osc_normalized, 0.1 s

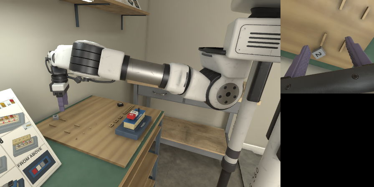R 875 -17 102, -1 0 -100, -58 82 1, 66. Base. Camera 276 495 450, 35 -87 -36, -92 -39 5

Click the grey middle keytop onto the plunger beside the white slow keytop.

[0.075, 0.013, -0.074, 0.001, -0.002, 0.094, -0.20, 0.000, 0.000, 0.000]
